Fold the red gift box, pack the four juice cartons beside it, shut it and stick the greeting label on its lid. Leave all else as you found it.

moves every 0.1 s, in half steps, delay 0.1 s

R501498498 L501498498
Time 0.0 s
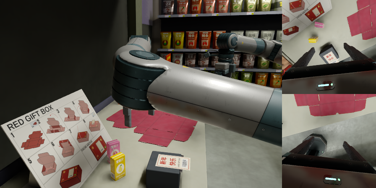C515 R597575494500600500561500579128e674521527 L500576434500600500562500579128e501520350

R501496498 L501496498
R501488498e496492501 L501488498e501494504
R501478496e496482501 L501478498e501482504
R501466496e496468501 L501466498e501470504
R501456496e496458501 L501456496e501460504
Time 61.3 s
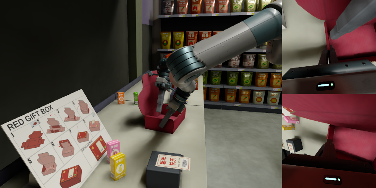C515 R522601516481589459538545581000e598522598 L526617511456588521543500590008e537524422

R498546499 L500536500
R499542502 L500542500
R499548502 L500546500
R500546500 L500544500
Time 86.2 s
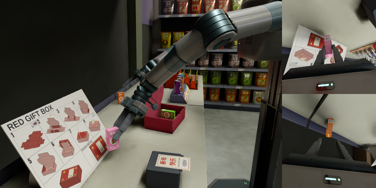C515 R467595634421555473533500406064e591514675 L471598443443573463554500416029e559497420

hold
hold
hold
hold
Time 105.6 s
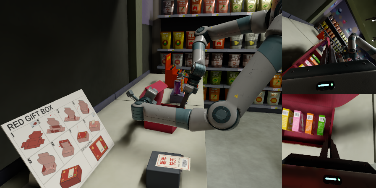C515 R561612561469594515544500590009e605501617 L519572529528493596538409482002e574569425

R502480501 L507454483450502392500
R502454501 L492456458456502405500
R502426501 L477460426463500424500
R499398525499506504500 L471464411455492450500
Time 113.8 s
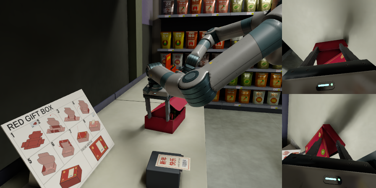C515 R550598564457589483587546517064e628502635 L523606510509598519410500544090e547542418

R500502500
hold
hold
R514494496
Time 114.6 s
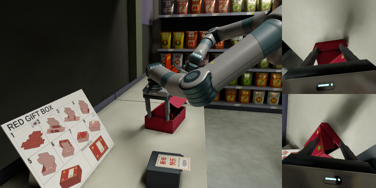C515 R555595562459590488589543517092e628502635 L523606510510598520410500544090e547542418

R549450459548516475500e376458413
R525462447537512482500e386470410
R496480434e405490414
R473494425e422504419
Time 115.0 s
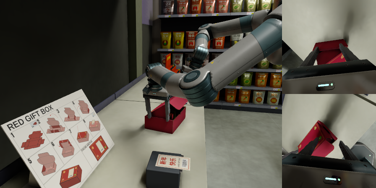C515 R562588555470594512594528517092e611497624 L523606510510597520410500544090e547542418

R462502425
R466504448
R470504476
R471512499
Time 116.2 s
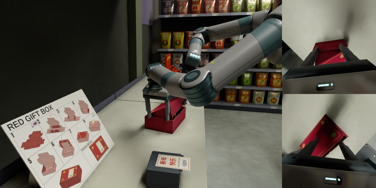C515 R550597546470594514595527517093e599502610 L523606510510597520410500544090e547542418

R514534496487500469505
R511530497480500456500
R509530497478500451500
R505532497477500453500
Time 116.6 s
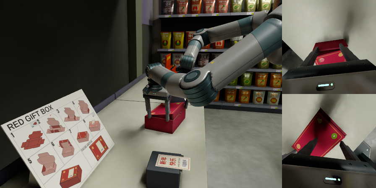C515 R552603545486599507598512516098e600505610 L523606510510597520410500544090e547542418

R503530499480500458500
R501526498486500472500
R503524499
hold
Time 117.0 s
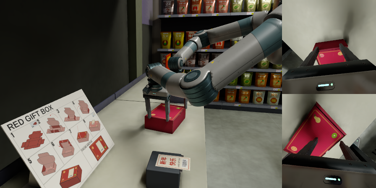C515 R552605545506600496599494515096e599507608 L523606510510597520410500544090e547541418

hold
L503532499
hold
hold
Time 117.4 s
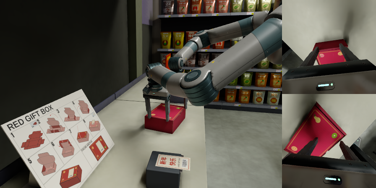C515 R552606545505600495599496515096e599507608 L523606510510598520410500544090e547541419

R504492499 L501502496
R503462503499496489500 L503478490497504503500
R490448518500478494500 L511472459493528517500
R481442534499458502460e498454514 L520472422488556532460
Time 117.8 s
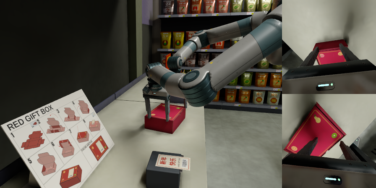C515 R551604546508600495598493517098e599507608 L522606510510598519411500545090e547542418

R477452545498442508460e506458521 L530480396484578543460
R473460552497436510460 L533488387483588547460
R468468557496434511460 L531494386481590547489
R463470558496434511460 L528498389477590547500e516458402
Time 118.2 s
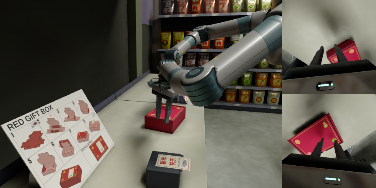C515 R547596553505600496588497547030e600499612 L526602493491599511440486579044e547536405

R463472558498434512482 L528498391472588548500e518458407
R463470558498434512500 L529496392468586549500
R466468556498434512500 L531494392464582549500
R469470553496438511500 L533494393459578550500
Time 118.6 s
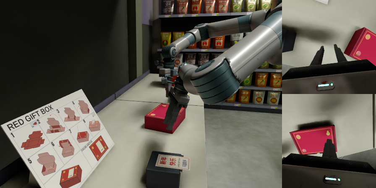C515 R540591563500600495565504576000e603495616 L530602475467594506490490599044e551530388

R477478539498456508500 L534496397456574553500
L535496400453572557500
L535494402449570557500e543496442
L535492400446566559500e544496445
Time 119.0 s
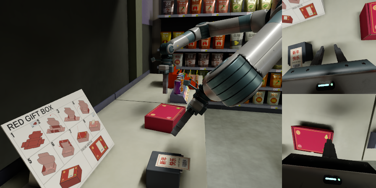C515 R537588569497600493545507589000e605493619 L536602457442581504532519593044e558527375

L536492398444564560500
L539492395442562559500
L541492387440560559500
L546492380437558556500
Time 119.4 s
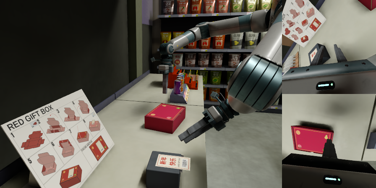C515 R536588569497600494544507589000e605493619 L541601440419559507549560564044e566526365

L549494371433556554500
L546498366429552553500
L524504377433546548500
L498510399441538540500
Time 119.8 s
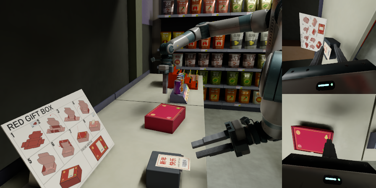C515 R537588568497600494545507589000e605493619 L549601418408536516539590519044e576521354

L487508435463524526500
L491504470479512514500
hold
L502498501497500501500
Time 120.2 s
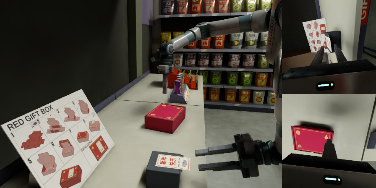C515 R536588568497600494545507589000e605493619 L547602407406526523525597494044e580518350

hold
hold
hold
L479506506
L459512510
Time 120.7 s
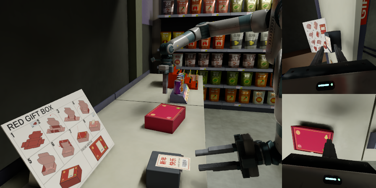C515 R537588569497600494545507589000e605493619 L547602407406526522525597494044e580518350

L452514514
L459510510
L475504507
hold
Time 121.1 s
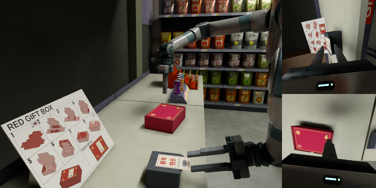C515 R536588569497600494545507589000e605493619 L540604409406526522525597494044e578518351

hold
hold
L502498501500500500460
L502498501500500500460
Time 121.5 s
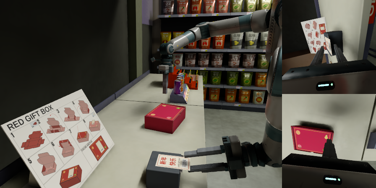C515 R537588568497600494545507589000e605493619 L538605409406526522525597494044e578518351

L504498501500500500460
L504498501
hold
hold
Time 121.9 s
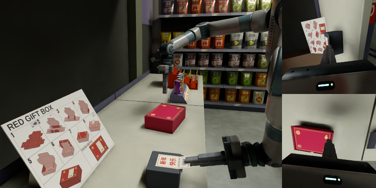C515 R536588569497600494545507589000e605493619 L538604409406526522525597494000e578518351

L504498501
L506488502
L508474500
L515452498
L522434496
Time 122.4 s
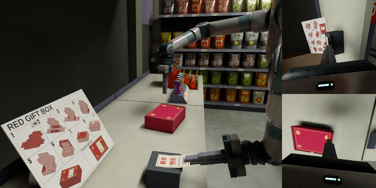C515 R536588568497600494545507589000e605493619 L539602409406526522525597494000e578517350

L526422496
L529420494
L524440497
hold
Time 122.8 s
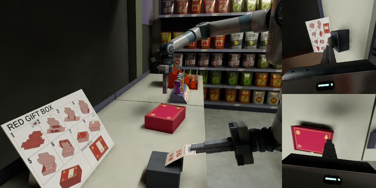C515 R537588569497600494545507589000e605493619 L543590408406527522526596494000e582508345

L506486500
hold
hold
hold
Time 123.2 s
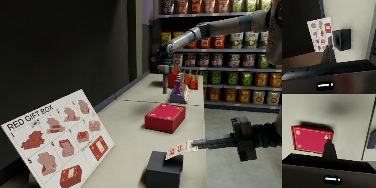C515 R536588569497600494545507589000e605493619 L544588408406526522526596494000e583505344

L500484554509506505500
L498472608517510507500e469546532
L497462650522514509500e457566550
L496460662524514510500e452574559
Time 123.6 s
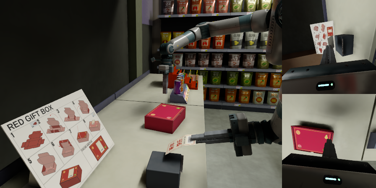C515 R537588568497600494545507589000e605493619 L543585418406523527523597499000e581508345

L499464663520514510500e451582569
L503468664514512509500e450588581
L508474662506510506500e448592593
L510478662502508507500e448594605
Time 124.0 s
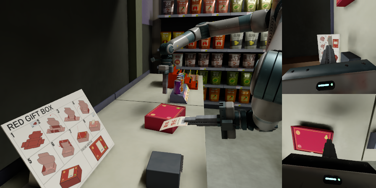C515 R536588569497600494545507589000e605493619 L543580445408515535518598508000e574522356

L510482662496506505500e452596619
L512486663492504504500e456594633
L515490662489504503500e475598633
L515494662487502500500e490598633
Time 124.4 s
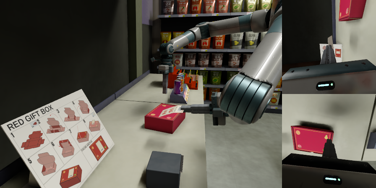C515 R536588569497600494545507589000e605493619 L544577472408513538516599505000e566538375

L515498662486502498500e510598629
L511500660487502496500
L507506659485504493500
L503512660486506491500e487544649
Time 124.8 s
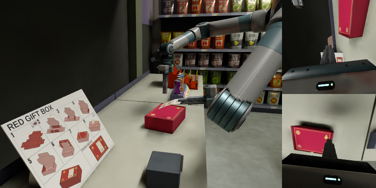C515 R537588569497600494545507589000e605493619 L546577499409517537517599497000e566554398

L496518660488508486500e482526645
L490526658487508481500e480512638
L485530657489510476500e482502631
R502500494 L486538646489510476500e487496617
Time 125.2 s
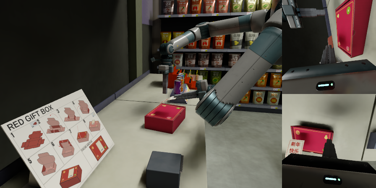C515 R536588569497600494545507589000e605493619 L544581525412527539524596489000e564561422

R496514472 L498554602493508481500e500504575
R490532445 L512572548e515514532
R486546422 L522582505
R484550411 L528580486
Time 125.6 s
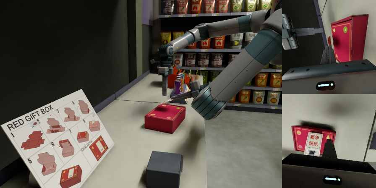C515 R535591564497600493545507589000e603495616 L544591542416537540533593484000e564562437

R482550411 L526568483501502498500
R482548417 L523554486
R489534442 L515532492
R495518469 L508516496
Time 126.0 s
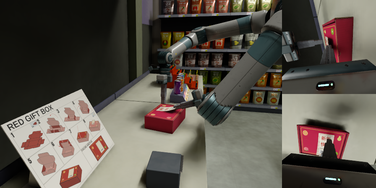C515 R532600550498600494545507589000e596501606 L548602539417537541534593484000e569566435

hold
L504500499
hold
hold
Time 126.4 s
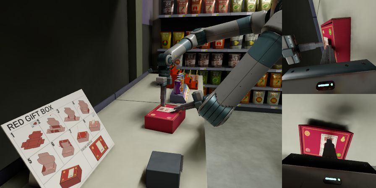C515 R532601548497600494545507589000e594503603 L548603539417537541534593484000e570567435

hold
R503514499
R503528499
R503536499 L503496499
R502528501 L503494499500500500510
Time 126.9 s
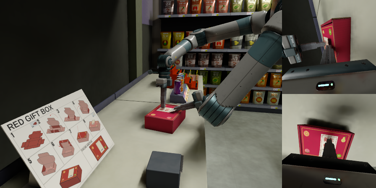C515 R532604547497600494545507589000e595505602 L548603539417537541534593484000e570567435

R502518501 L503494499500500500509
hold
hold
L500498500
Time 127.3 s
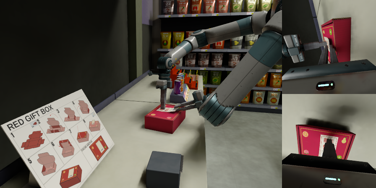C515 R532606547497600494545507589000e595506602 L549602539417538541534593484008e570567435

L510494495
L524488489e501502498
L543480478e506506494
R502508501 L555472473501500503500e513510492
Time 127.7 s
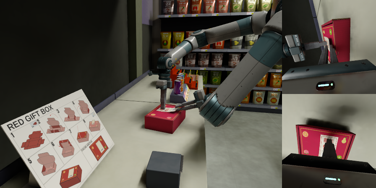C515 R532606547497600494545507589000e594506602 L551601538417538541534593484008e570567435

R502496501 L557462472505500512500e519514491
R507484498 L552452474510500522540e521514494
R529482488 L542442480514500529540
R549488476 L534436485516500530535e523514493
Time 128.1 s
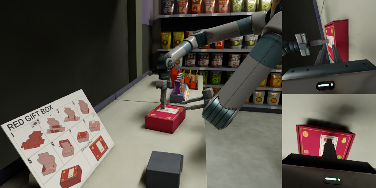C515 R532605547497600494545507589000e594506602 L559595534415530543527595487041e573569433

R549508478 L522450490512500523500e519512493
R532522485
R513524493
R503512499 L501498498
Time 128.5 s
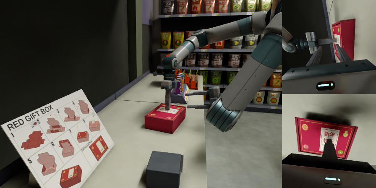C515 R538606544497600494545507589000e596506604 L563588532412518544516598492060e576571432

R503496499
R508484496
R535482482
R562488469e508488515
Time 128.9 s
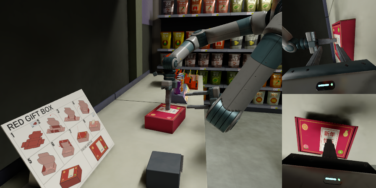C515 R539605544497600494545507589000e596506604 L562588532412517544516598493060e576571432

R561508471 L504496499
R537524482
R514524494
R503512499
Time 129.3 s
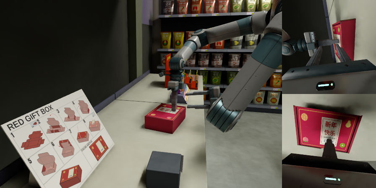C515 R547606540497600494545507589000e597505606 L563588532412517544515599493060e576571432

R503492499
R506472502
R519440514
R533412529500498500540
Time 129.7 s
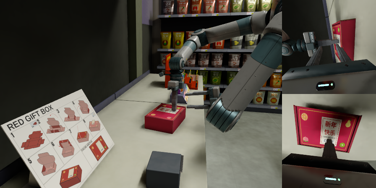C515 R547605540497600494545507589000e597505606 L562588532412517544516598493060e576571432

R550406547500500500540
R562416563500500500540
R568434578500500500521
R570448585
